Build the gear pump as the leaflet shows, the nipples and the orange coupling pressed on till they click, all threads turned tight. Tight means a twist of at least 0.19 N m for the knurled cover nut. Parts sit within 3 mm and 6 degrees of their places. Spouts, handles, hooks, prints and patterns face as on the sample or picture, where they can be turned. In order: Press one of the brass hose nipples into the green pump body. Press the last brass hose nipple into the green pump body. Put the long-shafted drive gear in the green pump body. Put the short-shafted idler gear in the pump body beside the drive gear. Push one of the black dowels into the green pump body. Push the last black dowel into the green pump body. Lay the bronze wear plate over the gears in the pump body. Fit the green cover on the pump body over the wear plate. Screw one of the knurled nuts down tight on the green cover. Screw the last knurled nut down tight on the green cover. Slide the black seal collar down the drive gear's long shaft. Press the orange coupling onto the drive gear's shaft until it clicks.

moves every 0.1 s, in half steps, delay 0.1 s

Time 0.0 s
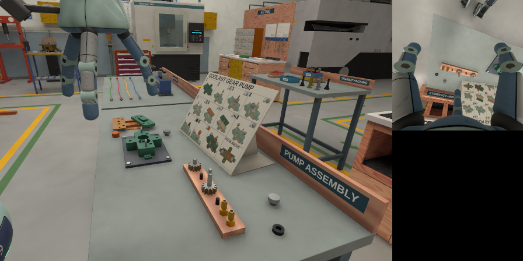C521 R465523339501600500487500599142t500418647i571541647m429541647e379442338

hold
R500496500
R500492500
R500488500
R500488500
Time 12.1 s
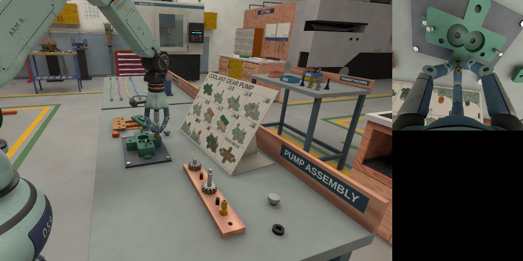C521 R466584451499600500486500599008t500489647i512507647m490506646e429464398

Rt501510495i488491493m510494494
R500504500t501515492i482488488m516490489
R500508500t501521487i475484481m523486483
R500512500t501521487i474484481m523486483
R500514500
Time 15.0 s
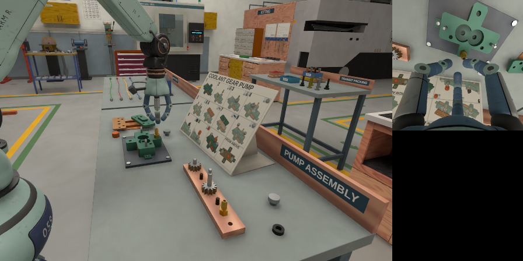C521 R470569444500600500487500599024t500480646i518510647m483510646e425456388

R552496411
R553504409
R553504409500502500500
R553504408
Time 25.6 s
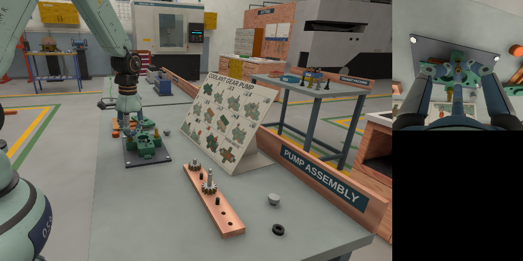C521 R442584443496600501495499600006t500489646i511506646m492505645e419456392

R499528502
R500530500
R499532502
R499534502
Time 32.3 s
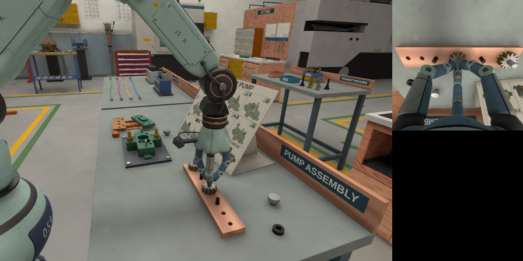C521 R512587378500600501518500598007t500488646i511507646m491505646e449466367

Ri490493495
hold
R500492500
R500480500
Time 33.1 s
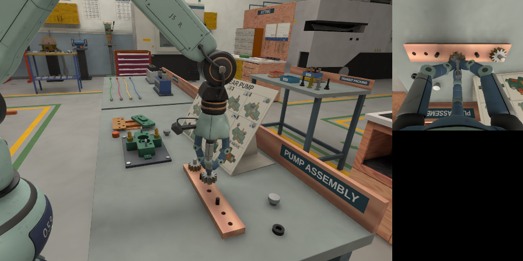C521 R511576380500600501518499598007t500488646i511506647m491505646e444462367

R443448562t500510495i487491492m512494493
R434474572m513494493
R430490579500500500500m512494493
R430498579
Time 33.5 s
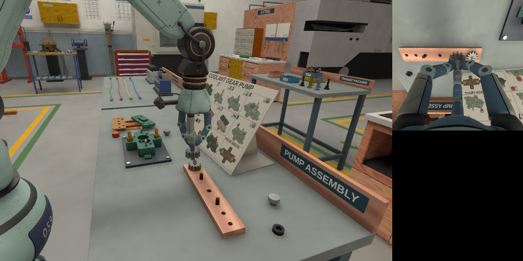C521 R496567396501600500518500598007t500488646i511506647m491505646e430453370

R430498579i487490492
R430500579
R427500580
R428500578
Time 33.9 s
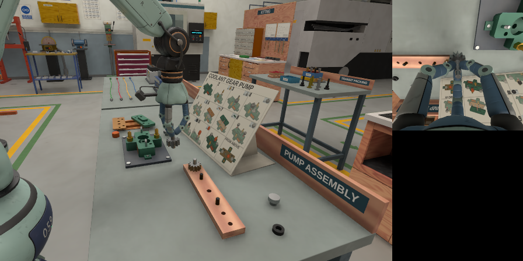C521 R481567414501600500518500598007t500488646i511506647m491505646e424451374

R430498579
R429498581
R430500579
R430502579
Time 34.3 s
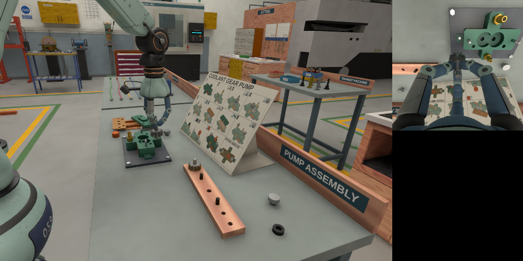C521 R465567431501600500518500598007t500488646i511506647m491505646e420451380

R439518569
R456542549500500500500
R474552530
R490544514
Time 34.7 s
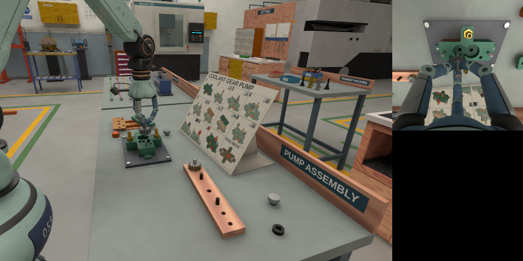C521 R455575443501600500518500598007t500488646i511506647m491505646e420454388

R499524502
R501508498
hold
hold
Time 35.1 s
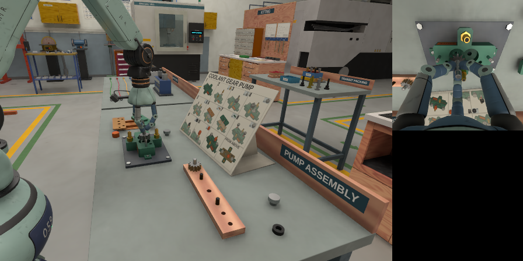C521 R455578443500600500518500598007t500488646i511506647m491505646e421455390

hold
hold
R501500498501498502500
R501504498501496502500
R501506498501496504500
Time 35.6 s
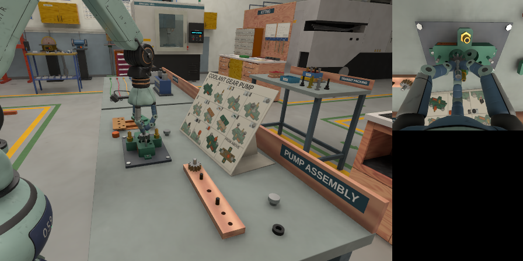C521 R455579443499600501516499599007t500488646i511506647m491505646e421456389

R501504498501496504500
R501504498501496502500
R500508500
R500510500
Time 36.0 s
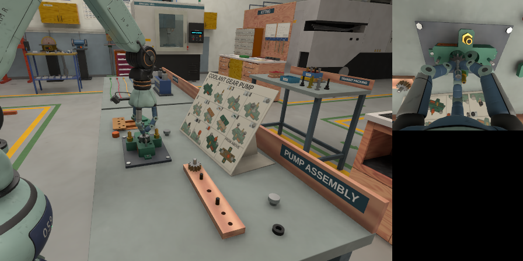C521 R455580443497600501514499599007t500488646i511506647m491505646e423456390

R500510500
R500508500
R500508500
R500510500
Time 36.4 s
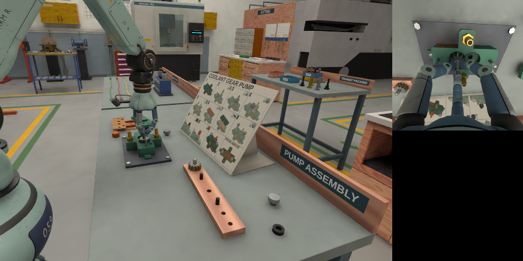C521 R455582443497600501514499599007t500488646i511506647m491505646e423457391

R500510500
R500508500
R500508500
R500508500t500511494i487490491
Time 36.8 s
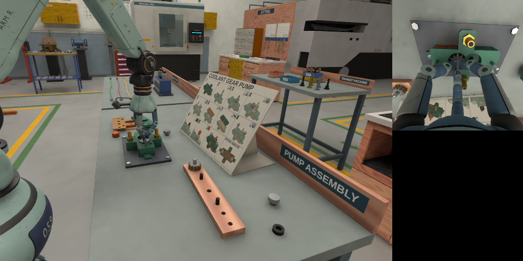C521 R455585443497600501514499599007t500488646i511506647m491505646e424458392

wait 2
Rt500508496i490492494m509496495
R500498500t500503499i497497499m503499499
Rt500499500i501501500m499501500
Rt500497500i503502500m497502500
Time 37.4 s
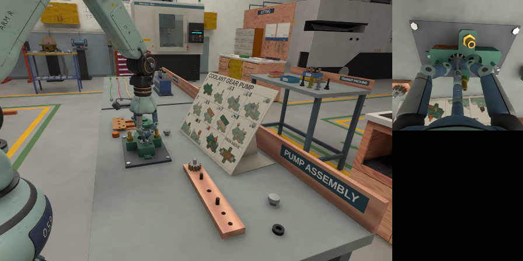C521 R455585443497600501514499599009t500487647i511506647m490505646e424458392

Rt500495499i504502499m496502499
Rm497502500
Rt500498500m497502500
R500498500t500498501i502501500m497502501
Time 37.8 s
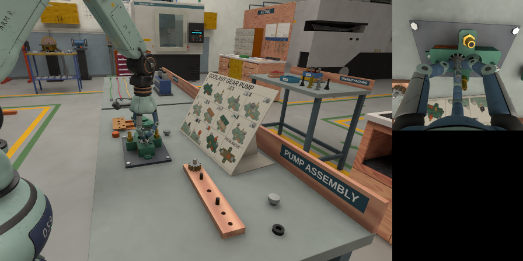C521 R455585443497600501514499599017t500483646i515508646m487507646e424458392

R500488500m497502501
R500474500
R500448500499500498500i501501500
R504430495499500496500
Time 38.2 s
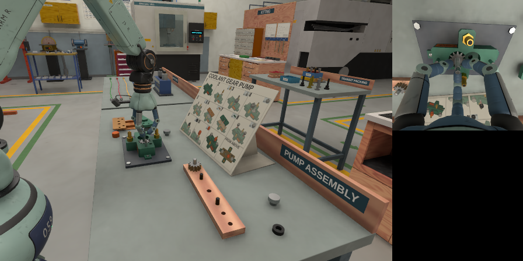C521 R455581443497600501514499599020t500482647i516509646m484509647e423457391

R528438477499496496500
R555454456499492498500
R576478444498490499500
R583498440498488499500
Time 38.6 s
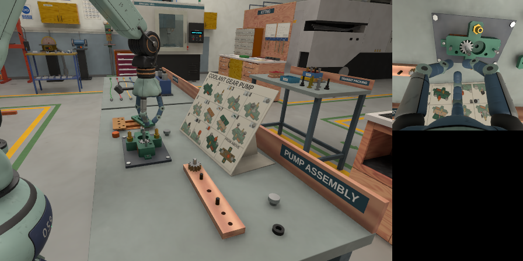C521 R463569436500600501510499599021t500482647i517510646m484509647e420452383

R582506437500488500500
R582506437500490500500
R582506437498490499500
R584508438498488499500
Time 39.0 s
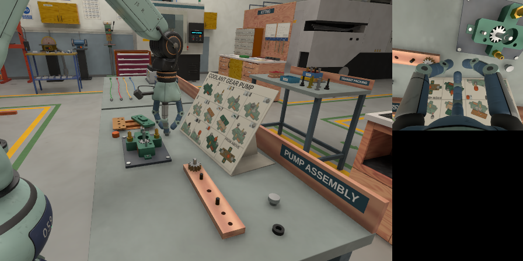C521 R481570423499600501502499600021t500482647i517510646m484509647e426454379

R581514441501488498500
R576524444501490498500
R560544454499492498500
R541560469498494499500
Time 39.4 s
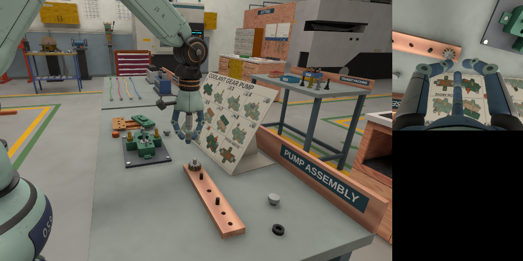C521 R499576409500600501493499600021t500482647i517510646m484509647e438460377

R521552486
R507534496
R501516498
hold
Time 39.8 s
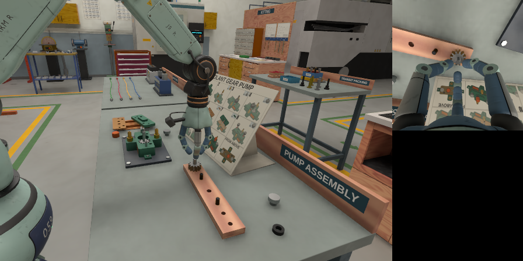C521 R502584407499600500492500600021t500482647i517510646m484509647e443464378

R500500500
hold
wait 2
R499512502
R501524504
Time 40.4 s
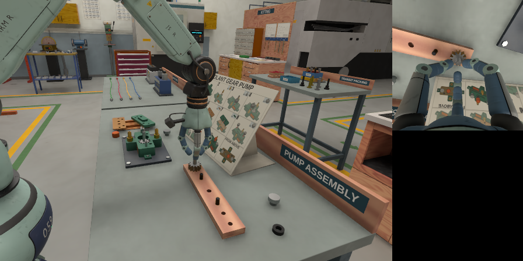C521 R502584407500600500492500600021t500482647i517510646m484509647e443464378

R501528504
R499524502
R500516500
hold
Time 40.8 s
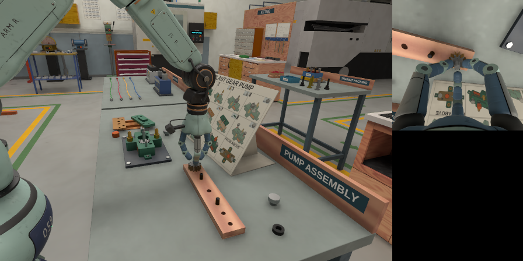C521 R502589407500600500492500600021t500482647i517510646m484509647e445466380

hold
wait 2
Rt500505500i496498500m504497500
hold
Rt500506500i496498500m505497500
